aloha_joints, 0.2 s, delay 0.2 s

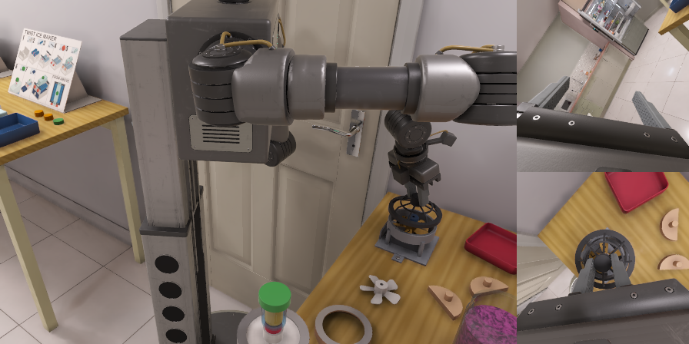R joints 96 11 -110 117 -65 -25 -16, 478 -40 140, 33 18 -93, 48 -87 0, 28. L joints 13 0 142 139 68 -9 -109, -279 237 212, -87 -50 -2, -15 30 -94, 110. Torso joints 838. Base. Camera 168 -881 679, -6 86 -51, 100 8 1
[0.234, 0.002, 2.484, 2.430, 1.182, -0.159, -1.904, 1.00, 1.667, 0.187, -1.920, 2.042, -1.132, -0.433, -0.274, 0.26, 0.838, 0.000, 0.000, 0.000]

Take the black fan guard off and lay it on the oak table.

[0.232, 0.006, 2.484, 2.433, 1.182, -0.159, -1.911, 1.00, 1.718, 0.103, -1.889, 2.002, -1.138, -0.361, -0.269, 0.00, 0.837, 0.000, 0.000, 0.000]
